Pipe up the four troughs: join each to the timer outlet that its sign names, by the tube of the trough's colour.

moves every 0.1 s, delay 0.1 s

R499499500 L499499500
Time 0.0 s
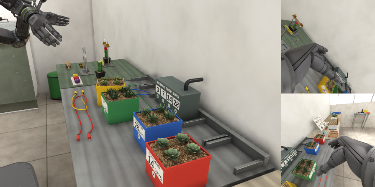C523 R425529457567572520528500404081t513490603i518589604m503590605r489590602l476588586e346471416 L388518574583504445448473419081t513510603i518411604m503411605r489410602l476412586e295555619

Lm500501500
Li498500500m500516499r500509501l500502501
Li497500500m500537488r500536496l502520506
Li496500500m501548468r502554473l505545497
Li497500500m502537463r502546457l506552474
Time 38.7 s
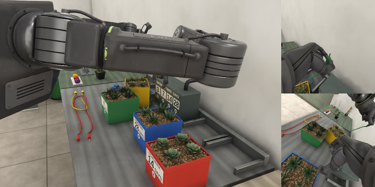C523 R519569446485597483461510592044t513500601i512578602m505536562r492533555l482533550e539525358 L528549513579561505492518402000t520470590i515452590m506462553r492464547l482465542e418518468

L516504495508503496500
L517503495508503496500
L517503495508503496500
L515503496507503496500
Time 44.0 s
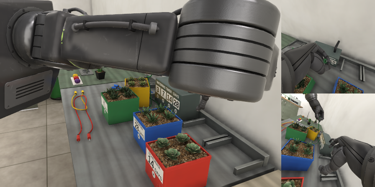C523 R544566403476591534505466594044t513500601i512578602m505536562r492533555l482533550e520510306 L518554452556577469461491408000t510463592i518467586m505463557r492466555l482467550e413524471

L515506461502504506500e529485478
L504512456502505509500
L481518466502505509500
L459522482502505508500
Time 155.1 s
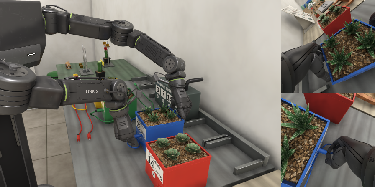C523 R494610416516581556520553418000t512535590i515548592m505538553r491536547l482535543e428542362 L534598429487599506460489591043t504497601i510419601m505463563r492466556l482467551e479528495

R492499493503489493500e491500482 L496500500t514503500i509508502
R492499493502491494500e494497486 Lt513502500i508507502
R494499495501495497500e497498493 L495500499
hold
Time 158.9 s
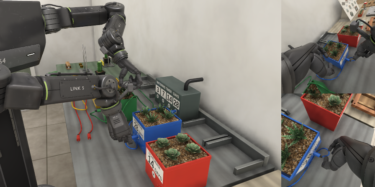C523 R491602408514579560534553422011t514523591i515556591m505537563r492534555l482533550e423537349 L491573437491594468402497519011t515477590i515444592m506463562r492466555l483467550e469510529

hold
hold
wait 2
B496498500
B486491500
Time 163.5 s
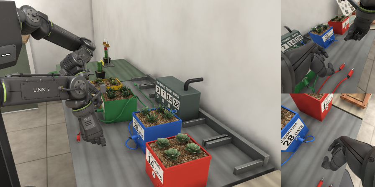C523 R470602405514579560534553422011t514523591i515556591m505537563r492534555l482533550e402537346 L453594438495590458401500511011t515477590i515444592m506463562r492466555l483467550e426555535

L490518494498481499500e437570472
L492520498499482499500e403581461
L494523504501483500500e410562464
L496523505502487500500e440534473
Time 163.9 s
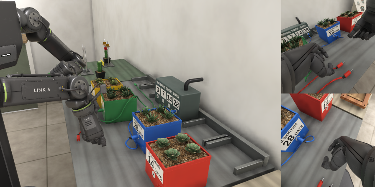C523 R470602405514579560534553422011t514523591i515556591m505537563r492534555l482533550e402537346 L450601436505589455401500488011t515477590i515444592m506463562r492466555l483467550e409575526

L499518501501493499500e470516483
L501511498500497499500e483509488
Le488506491
L499501499
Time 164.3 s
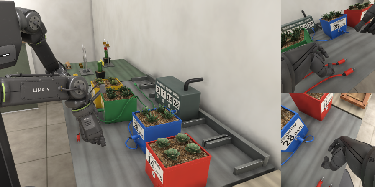C523 R470602405514579560534553422011t514523591i515556591m505537563r492534555l482533550e402537346 L450608437510590457403500476011t515477590i515444592m506463562r492466555l483467550e393585519

Le491504494
hold
hold
hold
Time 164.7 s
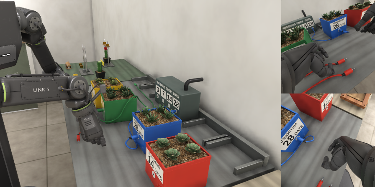C523 R470602405514579560534553422011t514523591i515556591m505537563r492534555l482533550e402537346 L450608437511590457403500476011t515477590i515444592m506463562r492466555l483467550e389586517

hold
hold
hold
L500500500
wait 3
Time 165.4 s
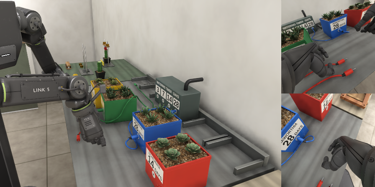C523 R470602405514579560534553422011t514523591i515556591m505537563r492534555l482533550e402537346 L450608437511590457403500476011t515477590i515444592m506463562r492466555l483467550e389586517

L500506496500498500500e492505488
L502513491500496500500e483510477
L502520488500495500500e477512470
L502522488501496500500e478510471
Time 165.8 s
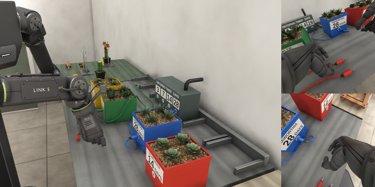C523 R470602405514579560534553422011t514523591i515556591m505537563r492534555l482533550e402537346 L451611435512590457404500473011t515477590i515444592m506463562r492466555l483467550e387588514

L501520491e484506480
L500516494500499500500
L500512497
L500508499
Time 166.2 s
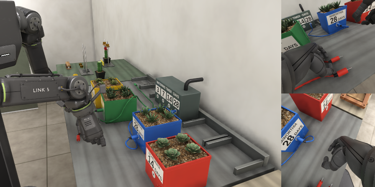C523 R470602405514579560534553422011t514523591i515556591m505537563r492534555l482533550e402537346 L452618432513590458404500471011t515477590i515444592m506463562r492466555l483467550e381590506

hold
hold
hold
hold
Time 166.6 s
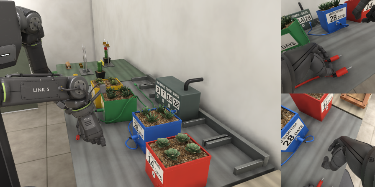C523 R470602405514579560534553422011t514523591i515556591m505537563r492534555l482533550e402537346 L452619432513590458404500470011t515477590i515444592m506463562r492466555l483467550e380590505

Li499500500
Lt500495500i500505500
L499499500
Li501505500
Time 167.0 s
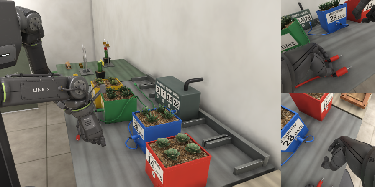C523 R470602405514579560534553422011t514523591i515556591m505537563r492534555l482533550e402537346 L452619432513590458404500470008t515476591i515446592m506463562r492466555l483467550e380590506

Li501505500
Lt500499500i501505500
Lt500499500i501505500
Lt500498500i500505500
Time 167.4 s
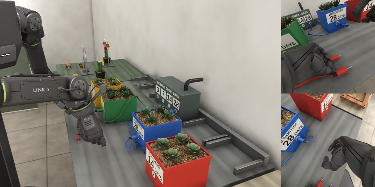C523 R470602405514579560534553422011t514523591i515556591m505537563r492534555l482533550e402537346 L452619432513590458404500470002t515472591i516452592m506463562r492466555l483467550e380590505

Lt500497500i500505499
Lt500499499i500502499
Lt500494497i501506496m500500499r500500499l500500499
L500496500t502486492i503513491m500500497r500500497l500500498
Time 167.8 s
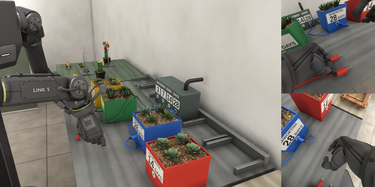C523 R470602405514579560534553422011t514523591i515556591m505537563r492534555l482533550e402537346 L452619432513590458404500470000t515472591i516455592m506463562r492466555l483467550e380590505

L500490500t503478486i505520484
L503484498500503500500t504473480i506523478m500500497l500500498
L509481495499508499500i506523478m500500497r500500498l500500498
L517480492498514499500t505475481i506522480r500500498
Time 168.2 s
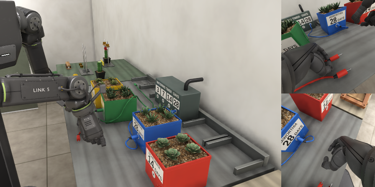C523 R470602405514579560534553422011t514523591i515556591m505537563r492534555l482533550e402537346 L452616431512590458404500472000t514469590i516457591m506463559r492466553l482467547e381590505

L524481490497519499500t504479486i505519485m500500497r500500498l501500498
L531482493501520500500t503483490i503516489r500500498e551490511
L538482500507518502500t503484490m500500497r500500498l500499498e559487506
L539482507513512504500t503481487i504518486r500500498l500500498e558486499
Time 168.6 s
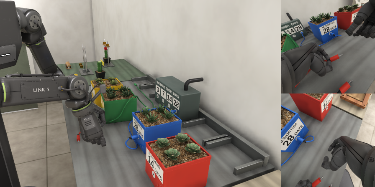C523 R470602405514579560534553422011t514523591i515556591m505537563r492534555l482533550e402537346 L461610428503590456400500493000t514469590i516456591m506463556r492466550l483467545e393589508

L533483510515506505500t505478484i505520483m500500498r500499498l500500498e562477504
L525484508515502504500t505477484i505521482m500499498l500499499e585449520
L527485515516498505500t504479486i504520484l500499499e604414531
L536485527518493507500t504478485i505520484r499499499e601393524
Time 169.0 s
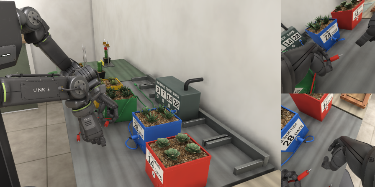C523 R470602405514579560534553422011t514523591i515556591m505537563r492534555l482533550e402537346 L472604431495596472400496502000t514469590i516456591m506463553r492466548l482466543e416580511

L546483537515486510500t505476482i506522481l500499499e573403512
L550479537510481511500t505474480i506524478e545427503
L549478533504478510500t506473478i507524476r500499499e527448499
L547477529500477509500e519459496
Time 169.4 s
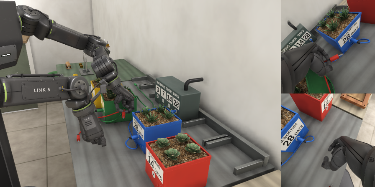C523 R470602405514579560534553422011t514523591i515556591m505537563r492534555l482533550e402537346 L487599443487598486402485484000t514469590i516456591m506462552r491465547l482465542e444548518

L546478527498477508500e515463495
L546479527498478508500e514464492
L543482526497478508500e513468489
L537485525497478508500e510473489
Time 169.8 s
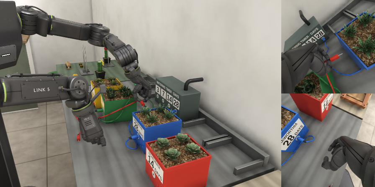C523 R470602405514579560534553422011t514523591i515556591m505537563r492534555l482533550e402537346 L504592453482596479413475458000t514469590i516456591m506462552r492464547l482465542e450534517

L528492522496478508500e508480489
L520498519495478508500e507483489
L513504517494479508500e506488490
L508508516493479508500e504490493
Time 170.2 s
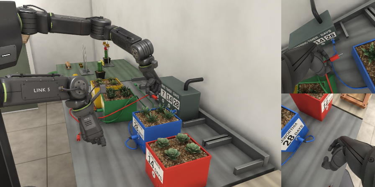C523 R470602405514579560534553422011t514523591i515556591m505537563r492534555l482533550e402537346 L514590460479592468430463439000t514469590i516456591m506462552r492464547l482465542e453526514

L505510516493479508500e502497495
L504511515492479508500t505477483i506522481r500499500e501502497
L503511515491479508500t504480487i505519486
L503512515491479507500t504479486i505520485
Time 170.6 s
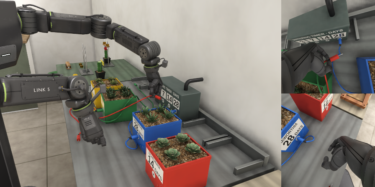C523 R470602405514579560534553422011t514523591i515556591m505537563r492534555l482533550e402537346 L516593465480587454452451428000t514469590i516456592m506462552r492464547l482465542e454523513

L503511515490479506500t504480486i505519485
L503512515490480505500t504480487
L503512515489480505500t504477484i505521482
L503512515489480504500t505475481i506522479
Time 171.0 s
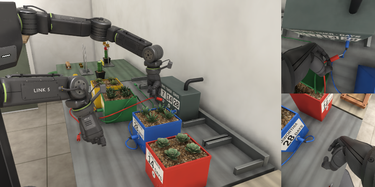C523 R470602405514579560534553422011t514523591i515556591m505537563r492534555l482533550e402537346 L518597470487579440475439425000t514469591i516456592m506462552r492463547l482465542e453527514

L502512515489479503500t506473479i507524477
L502512515489479502500t506472477i507525475
L501510513489479501500
L500509510489479500500t505475480i506523478
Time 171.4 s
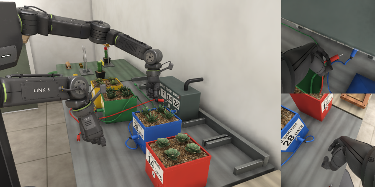C523 R470602405514579560534553422011t514523591i515556591m505537563r492534555l482533550e402537346 L520602475501569428496428431000t514469591i516456592m506462552r492463547l482465542e451530518

L497508505491478498500t504478485i505521483
L496506499493477496500t504482488i504517487m500499499r500500499l500500499
L494504494495477494500t503485491i503515490
L493504490496477494500l500500501
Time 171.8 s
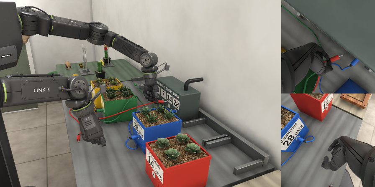C523 R470602405514579560534553422011t514523591i515556591m505537563r492534555l482533550e402537346 L520604476523561424512421440000t513469591i516456592m506462552r492463546l482465542e447533523

L493505489497479494500l500500501
L495506489497481495500
L498509492498486496500
L501513496499491497500m500501501r500500501
